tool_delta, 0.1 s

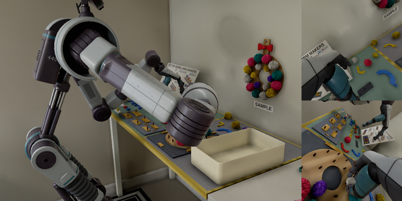R 207 561 1342, 25 97 5, -21 0 98, 20, tips 22 37 153, 34 75 155, 9 78 155. L 112 469 1675, 0 100 1, -89 0 -45, 119, tips 21 14 152, 30 -130 154, 6 -130 154. Base. Camera 620, -1 29 96, 100 5 0

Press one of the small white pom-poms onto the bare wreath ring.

R501500504500500500485t500509498i499496499m500496498 B500500500
